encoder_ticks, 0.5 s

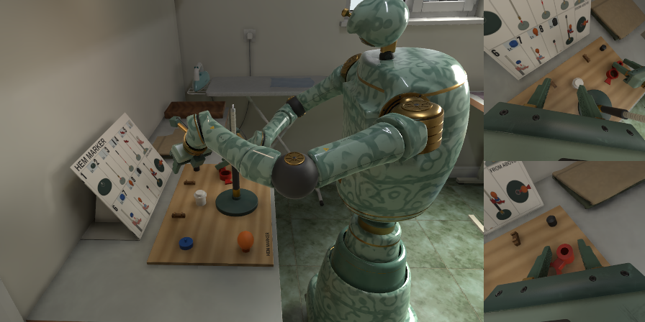R joints 52 36 -76 102 28 -97 -59, 568 -216 52, 76 -28 -59, -34 -94 0, 51. L joints 88 31 -79 81 100 -67 -163, 639 90 216, 39 -46 -80, -76 -65 0, 52. Torso joints 328. Base. Camera 411 940 713, 6 -87 -49, -100 -5 -3
2645,2458,1186,3207,2362,942,1372,51,3044,2406,1150,2967,3186,1285,192,52,328,0,0,2048

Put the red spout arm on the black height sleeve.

2652,2466,1199,3234,2386,920,1362,0,3044,2407,1150,2968,3186,1285,192,52,328,0,0,2048
